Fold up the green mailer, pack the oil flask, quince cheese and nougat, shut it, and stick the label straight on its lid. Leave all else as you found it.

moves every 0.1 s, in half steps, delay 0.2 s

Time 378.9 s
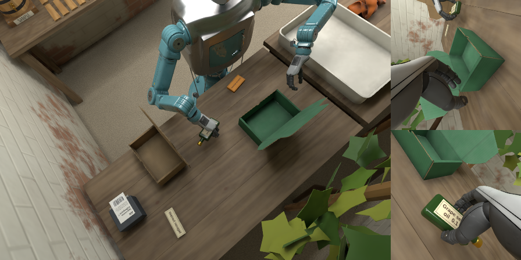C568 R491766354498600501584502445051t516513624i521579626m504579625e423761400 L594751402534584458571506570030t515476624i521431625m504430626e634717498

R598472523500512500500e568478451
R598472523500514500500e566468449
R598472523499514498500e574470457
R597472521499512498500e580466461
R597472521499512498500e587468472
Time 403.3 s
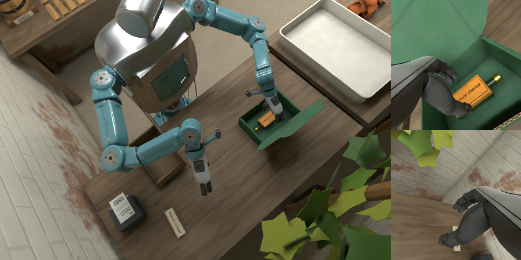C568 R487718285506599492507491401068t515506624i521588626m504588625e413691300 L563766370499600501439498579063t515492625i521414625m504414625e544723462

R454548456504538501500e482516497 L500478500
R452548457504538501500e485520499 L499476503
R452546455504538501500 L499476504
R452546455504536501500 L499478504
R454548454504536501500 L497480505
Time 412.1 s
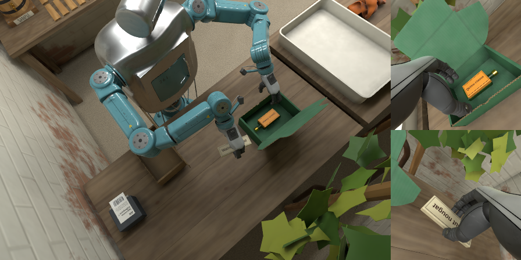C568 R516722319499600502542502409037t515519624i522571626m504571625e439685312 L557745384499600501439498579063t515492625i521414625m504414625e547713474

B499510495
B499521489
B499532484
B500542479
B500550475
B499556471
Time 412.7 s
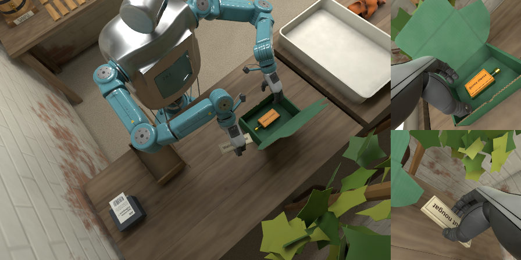C568 R518722322499600502539502408037t515519624i522571626m504571625e441685318 L561745386499600501442498581063t515492625i521414625m504414625e554713477

B499561469
B500564467
B500566466
B500565467
B500563468
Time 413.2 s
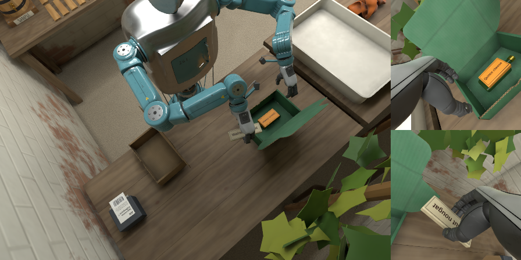C568 R528722335499600502529502404037t515519624i522571626m504571625e451685338 L578745393499600501451498587063t515492625i521414625m504414625e581713484

B500558470
L499500498 B499553473
B499545477
B499536481
B500527486
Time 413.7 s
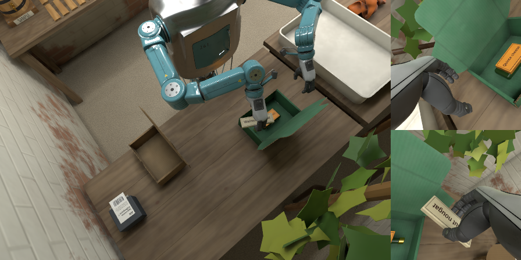C568 R541722346499600502517502401037t515519624i522571626m504571625e465685359 L597745398499600501462498592063t515492625i521414625m504414625e611713488

B500516491
hold
hold
hold
hold
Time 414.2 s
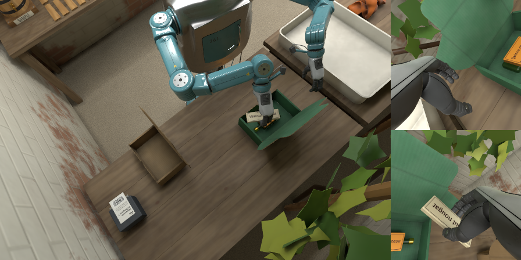C568 R546722350499600502512502401037t515519624i522571626m504571625e470685367 L605745399499600501466498594063t515492625i521414625m504414625e622713488

hold
hold
hold
R516534518500486500500
R533570538500472500500
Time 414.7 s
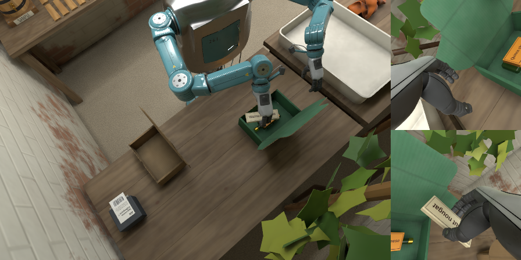C568 R545722350499600502512502401037t515519624i522571626m504571625e470685366 L604745399499600501466498594063t515492625i521414625m504414625e622713488

R540586546500466500500
R540584544500464500500
R540584544499466498500e511540509
R540584544501466497500e514538512
R539584542502466499500e515540514
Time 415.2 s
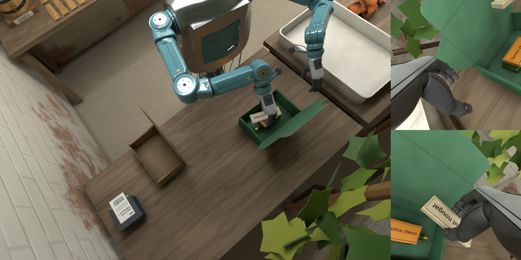C568 R553738358498600502535502406037t515519624i522571626m504571625e472695368 L604745399499600501466498594063t515492625i521414625m504414625e622713488

R536584539500468500500t499511498i499493498m501495498e516542518
R526586529499478498500e512544517
R514582517499488498500e506542517
R504566507e502534512
R501542502
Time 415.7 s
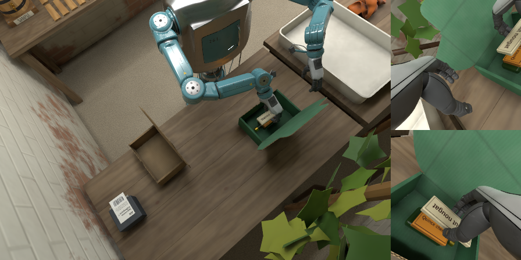C568 R562761369499600501559502420037t515519624i521571625m505571625e476705372 L604745399499600501466498594063t515492625i521414625m504414625e622713488

R500520500
hold
Rt501511498i500494499
hold
hold
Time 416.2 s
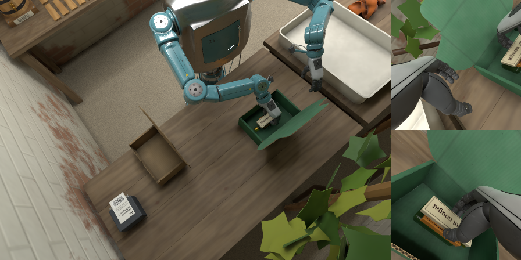C568 R563771370499600501561502421037t514519624i521570625m505571625e477711374 L604745399499600501466498594063t515492625i521414625m504414625e622713488

Le489524497
Le476550491
Le468562487
Le463564483
Rt502511499i499494499 Le456564481
Le450564476
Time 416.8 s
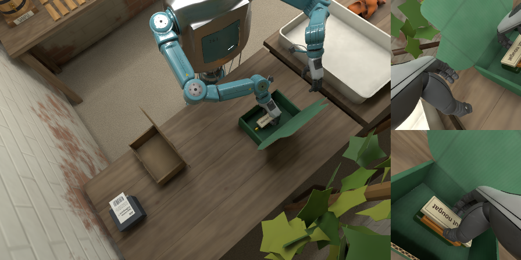C568 R563771370499600501561502421037t514519624i521570625m505571625e477711374 L604745399499600501466498594063t515492625i521414625m504414625e618721487

Le445562472
Le441558467
Le438552463
Le437544462
Le456528474
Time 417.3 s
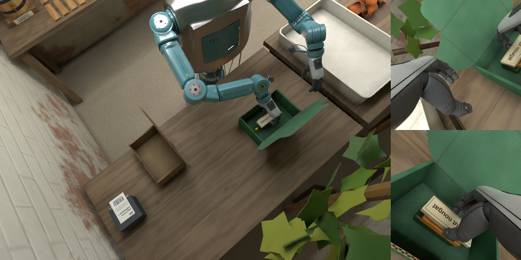C568 R563771369499600501561502421037t515519625i521571625m505571625e477711374 L604745399499600501466498594063t515492625i521414625m504414625e604738481

hold
hold
hold
R500500500t501508499i500496499m500497499 L505472484501496502500t500497500i500504500m500503500
R500498500t500502500i500499500m500499500 L511444469502494506500t500491500i500509500m500509500
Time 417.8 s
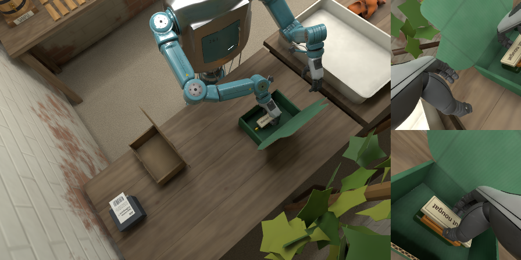C568 R563771370499600501561502421037t515519625i521571625m505571625e477711374 L604745399499600501466499594063t515492625i521414625m504414625e595744475

Rt500499500i500501500m500501500 L512432460502494506500t500488500i500512500m500512500e531446440
R500496500t500499500i500501500m500501500 L512432460504494505500t500489500i500506500m500511500e543434452
R500492500t500498500i500502500m500502500 L514432464502492506500t500497500i500505500m500505500e546426460
R502484499t500498500i500502500m500503500 L514434464502492506500t500497500i500503500m500502500e541426466
R500452500t500494500i500507500m500507500 L513434462502492506500t500499500m500501500e536424467
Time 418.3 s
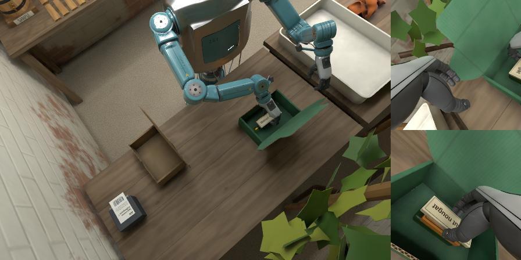C568 R563771370499600501561502421040t515517625i521572625m505572625e477711374 L606732392495600503462495592042t515482625i521425625m504425625e601734464

R499418498501498497500t500496500i500508500m500507500 L515432462502492506500t500494499i500504499m500503499e530420469
R498400492506500494500i500506500 L513432462502492506500t500499500i500501500m500501500e524418471
R494400487510500491500m499503500 L513434462502494506500e519418475
R492400482513500487500 L512436460500494506500m500499500e510420474
R489400478514502485500 L510438455500492506500i500499500e497426465
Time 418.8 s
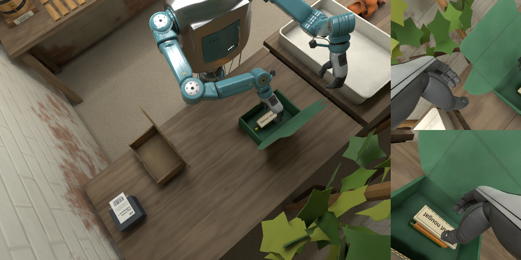C568 R563756369501600503561502421052t515512625i521580626m505580625e475703371 L610714382490599505456491589033t515477624i521429625m504429625e610712455

R488404475515502482500 L505448446502490506500e479438454
R485410467517502482500 L500462437502492506500e468442447
R479424448518500479500 L494476428502492506500
R470444428518500479500 L489488426501492504500
R463470413517502480500t500501500 L485496423501492504500
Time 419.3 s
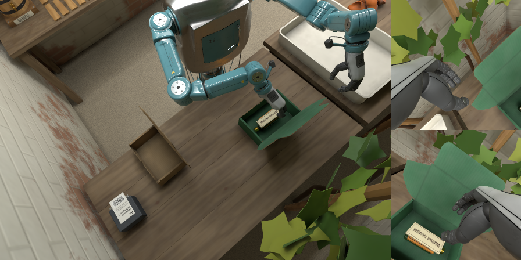C568 R560730363516598516561503421054t515512625i521580626m504581625e465694366 L611699369483598506450486586036t515479625i521428625m504428625e608693444

R462492409515502482500 L484502425501492504500
R469500424512500486500 L481502443501494504500
R478502444509500489500 L481502460499496503500
R483502455508502491500 L481502466499496503500
R481502456508502491500 L481502468501496502500
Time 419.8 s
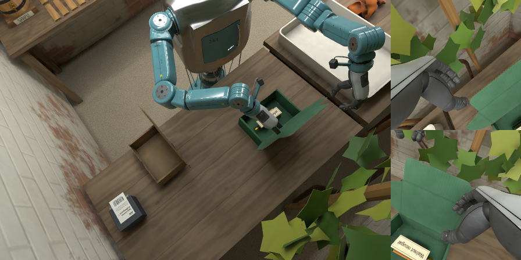C568 R552721343532590530561504421053t515513625i521580626m504581625e452696363 L607698350478597508445481581036t515479625i521428625m504428625e592678431

R476502438509500489500 L465502471501496502500e427442482
R467502418512500486500 L446504477501494504500e443466485
R466512414514502485500 L445516480501492504500e471508488
R468526420512502486500 L457532485501494504500e510542491
R480534445507502489500 L474538492e526550496
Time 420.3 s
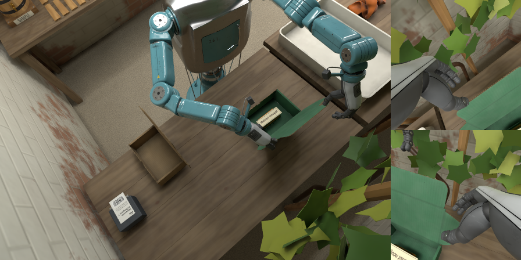C568 R546721327541583537561505421053t515513625i521580626m504581625e450698364 L598698343474596507443479579036t515479625i521428625m504428625e577666426

R491536478 L491530499e526536502
R497526499500500500500 L496516501
R500512500
R502502499
hold
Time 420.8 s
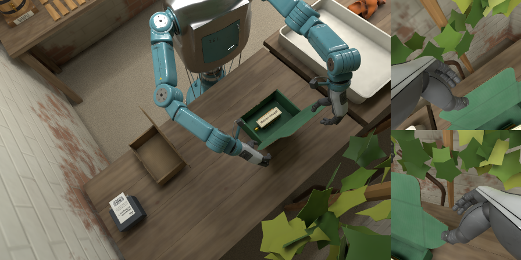C568 R541729316547577542561506421053t515513625i521580626m504581625e452702364 L592705341473596507441477577036t515479625i521428625m504428625e581675425

L500500500
hold
hold
L499500498
hold
hold
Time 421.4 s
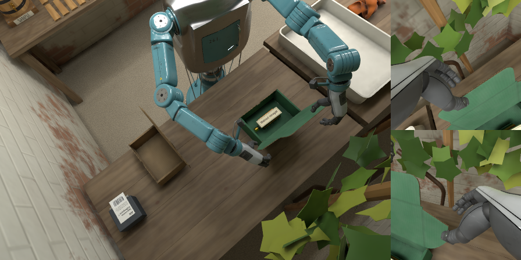C568 R542729316547578542561506421053t515513625i521580626m504581625e452702365 L592706340472596507441477577036t515479625i521428625m504428625e581675425

hold
Rt500504500i500496500m500496500 L499512503t500495500i500503500m500503500
Rt500505500i500495500m500495500 L496524506503500501500t500494500i500504500m500504500
Rt500505500i500495500m500495500 L496528508i500504500m500504500
Rt500504500i500495500m500495500 L494526508t500495500i500504500m500504500
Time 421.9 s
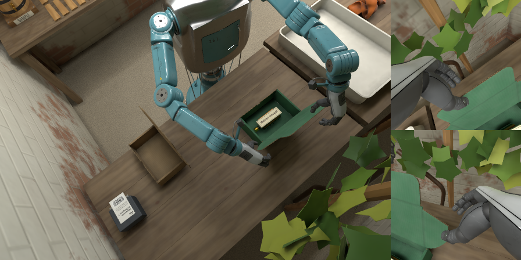C568 R542729316547578542561506421050t515514625i521579626m504579625e452702365 L591707341472596507441477577033t515477625i521429625m504429625e581676425

Rt500501500i500499500m501500500 L494522506t500495500i500504500m500504500
Rt501510498i500493499m500497499 L497516505t500495500i500504500m500504500
Rt500502500i500498500m500498500 L499508503t500495500i500504500m500504500
Rt500507499i500495499 L499506503t500495500i500504500m500504500
Rt501513497i500491498m500494499 Lt499495500i500504500m500504500
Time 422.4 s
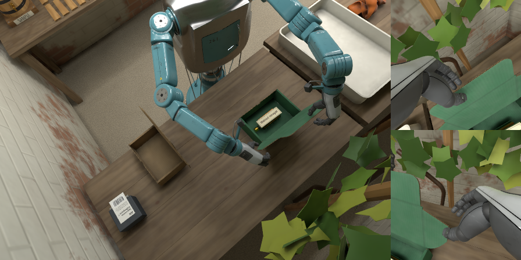C568 R542729316547578542561506421036t516522624i521572625m504574625e452702365 L590713342472596508441476577019t516469625i521435625m504435625e585683427

Rt500498500i500501500m500499500 L500502500t499495500i500505500m500504500
Lt500495500i500505500m500504500
Rt499491502m500503501 Lt500495500i500505500m500504500
L500502500t500494500i500505500m500504500
L499502503497500499500i500505500m500505500
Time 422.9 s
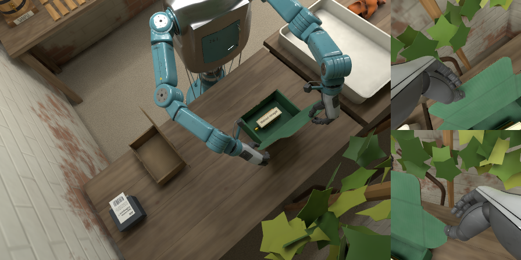C568 R542729316547578542561506421032t516523624i521570625m504571625e452702365 L590713342472596508441476577006t515462625i521442625m504441625e586684427

L494498508489500491500t500498499i500505500m500505500
L490496514480500483500t501494498i500504499m500501500
L487498517477500482500t502479491i499512494m500505497
L488500516480500485500t504466482i498520489m500508494
L490500514483500487500t505462479i498524487m500511493
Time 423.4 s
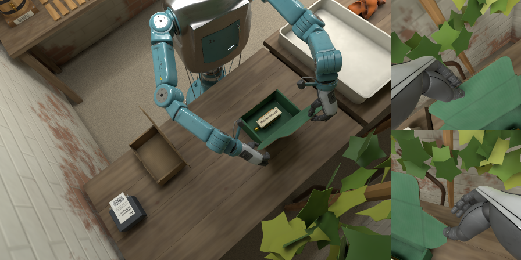C568 R542729316547578542561506421036t515521625i521572625m504573625e452702365 L589713344480598498440489579000t515460625i521445626m504445626e592691430

L489498512484500488500t505464480e524522524
L490498514484500488500t505466481i498525487m501512494
L490500514483500487500
L488502514483500487500
L488504514483500487500
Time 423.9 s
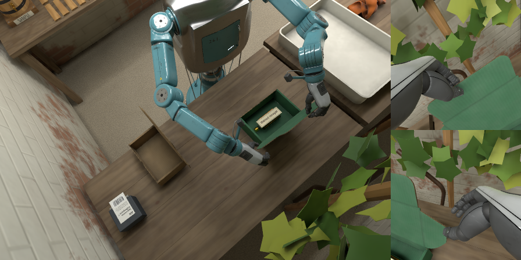C568 R542729316547578542561506421036t515521625i521572625m504573625e452702364 L586712347492598482439510579000t515456624i521445625m503445625e599699437

L488504516483500487500
L487508517483500487500
L487510517482502485500
L487512517482502485500t504467481i498527486m501513493
L488516514483500487500
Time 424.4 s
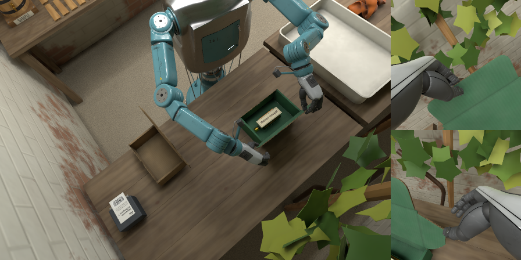C568 R542729316547578542561506421036t515521625i521572625m504573625e452702364 L584712351505594465442531575000t515456623i521444626m504444625e603705442

L490518514483500487500
L490522514483500487500
L488524514485500486500t504469482i497528485m501514492
L489528512485500486500e504522518
L491532511484500484500e504522520
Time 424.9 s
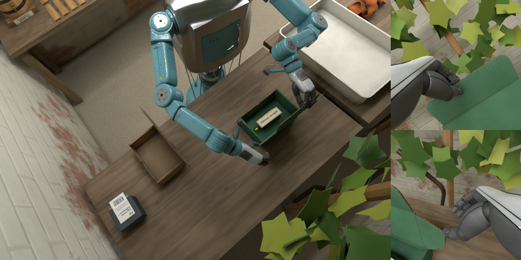C568 R542729316547578542561506421036t515521625i521572625m504573625e452702365 L581712355516584449447551568000t516455623i522443626m504444625e605711447

L490534509484500484500t503470483m501515492
L490536509485500486500t504468481i497527486m501513493
L490536509485500486500
L492532509485500486500
L492530509485500486500
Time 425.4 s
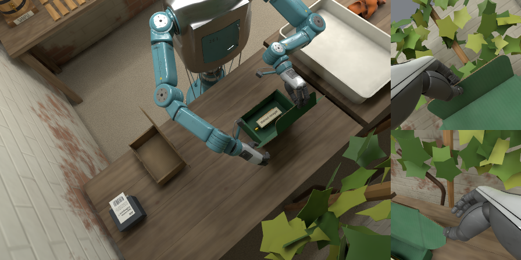C568 R542729316547578542561506421036t515521625i521572625m504573625e452702365 L579715358527571435456569557000t516454623i522443626m505443625e606717452

L492530509485500486500
L492536509479500482500e495526516
L490542509476500478500t505466480i497525487m500513494e491528518
L494534506485500486500
L498518501494500496500
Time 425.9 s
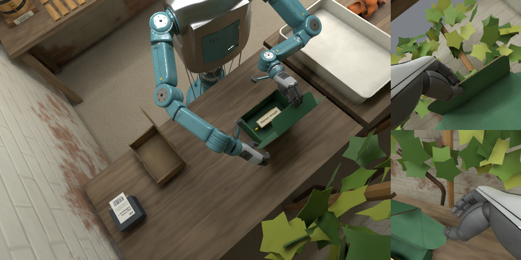C568 R542729316547578542561506421036t515521625i521572625m504573625e452702364 L576721361537553423467585542000t516455623i522444626m505443625e605724457

hold
hold
L497508503496500493500t504471484i497519491m499510495
L492510509490500489500t501488495i499508497m499504498
L490520508493500492500t499500500i499500500m500499500
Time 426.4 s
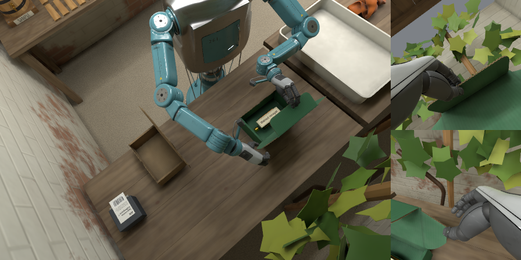C568 R542729316547578542561506421036t515521625i521572625m504573625e452702365 L576723361539546420471589536000t516456624i522445625m506444625e604727459

L491530505t498500499i495498500m501498500
L495538504503500501500t499501500i499498500m501498500
L499542503505500503500t500502500i499498500m501499500e493510504
L500544500505498503500t500506500i499496500m500496500e494508502
L501544497505498503500t500516500i498491499m499490500
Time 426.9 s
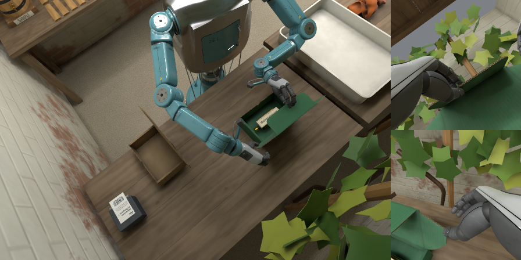C568 R542729316547578542561506421036t515521625i521572625m504573625e452702365 L574728364540540418475591532003t515458624i523441626m506440625e603730461

L503542495505500503500t500522499i498484498m499485498
L504536494507500502500t500516500i498484498m498485498
L504526494507500502500t500508500i498488498m498490498
L503514497506498504500i498494499m498496499
L496486508511498509500i499499500m498501500
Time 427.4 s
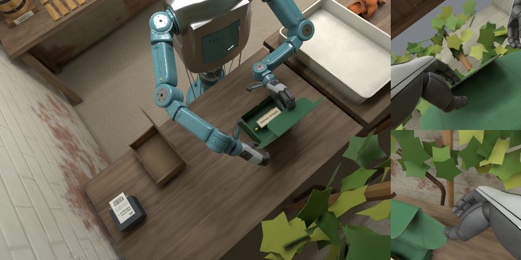C568 R542729316547578542561506421036t515521625i521572625m504573625e452702365 L574738364539544419473589536042t515478624i521422624m505419625e601732462

L489454518517498513500i500502501m499504500e513482494
L489430518522500516500i500504500m499506500e515470482
L493420511522500516500i500505500m500506500e512466473
L492418509522500516500i500506500m500506500e505464465
L496422514523500518500i501505501m501504501e504462467
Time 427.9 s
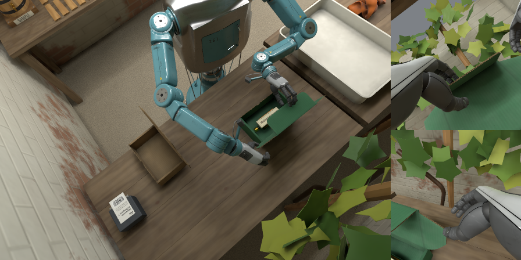C568 R542729316547578542561506421036t515521625i521572625m504573625e452702365 L571728367534558426464581547044t515479624i520421624m503419624e603729460

L524452528521502525500m501503501e523470505
L554484543516502530500i501503501m501503501e544480551
L571502550514504531500m501504500e555484579
L574506552514504531500e554478588
L571506550517504532500
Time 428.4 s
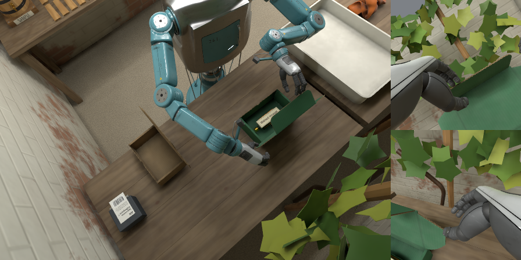C568 R542729316547578542561506421036t515521625i521572625m504573625e452702365 L577716375518576438449561561037t515479624i521427625m504425625e609721460

L571504550517504532500
L572504552515504533500
L571506550515504533500
L570508540517504532500
L567510526517504532500
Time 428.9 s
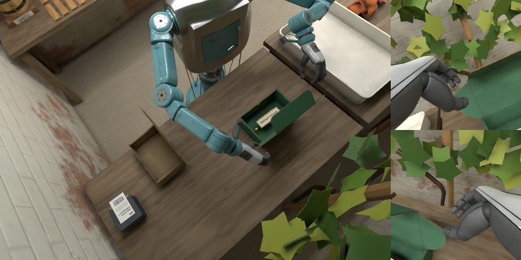C568 R542729316547578542561506421036t515521625i521572625m504573625e452702365 L596718389492586450438535570036t515479624i521428625m504428625e622714485

L564514504515504533500
L560518483515504533500
L556520459517504532500
L552522441517504532500e495508428
L549528431514504531500
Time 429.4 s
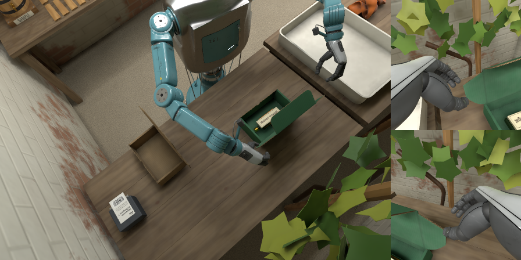C568 R542729316547578542561506421036t515521625i521572625m504573625e452702365 L612721391464586463434505575036t515479624i521428625m504428625e625706497

L543530431514504529500
L523534446511502522500
L503532465506500513500
L498520486
L499508496
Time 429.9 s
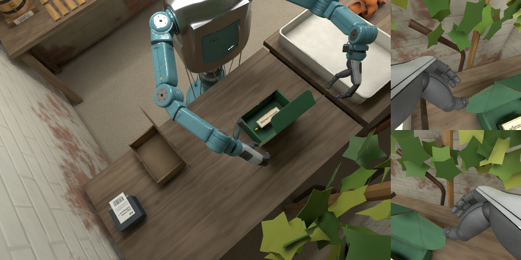C568 R542729316547578542561506421036t515521625i521572625m504573625e453702365 L621728376441577476440479577036t515479624i521428625m504428625e622708476

hold
hold
hold
Re503510501
Re510522505
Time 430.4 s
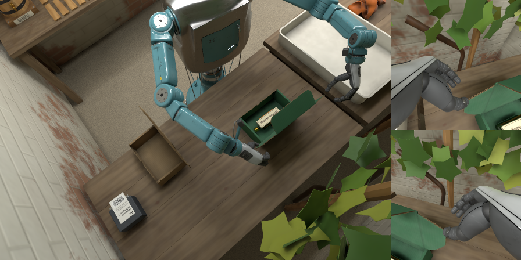C568 R542729316547578542561506421036t515521625i521572625m504573625e453702365 L620730375441577475440478577036t515479624i521428625m504428625e621709474

Re516528510
Re518526511
Re520526510
Re523524512
Re525522513
